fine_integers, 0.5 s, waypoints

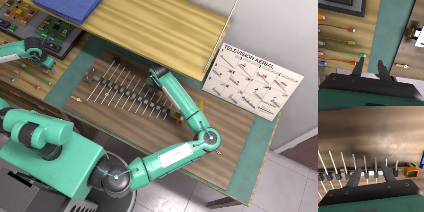R 572 -174 107, -1 0 -100, 12 -99 0, 58. L 412 383 122, 1 0 -100, 1 -100 0, 40. Base. Camera 8 -413 1343, 37 15 -92, 45 -89 4
57182,-17405,10658,31339,1864,-149,5796,41214,38301,12201,31385,113,176,4000,0,0,0

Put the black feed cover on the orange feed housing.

63561,687,10561,31111,4302,-87,5795,41226,38336,12170,31383,113,175,4000,0,5,2
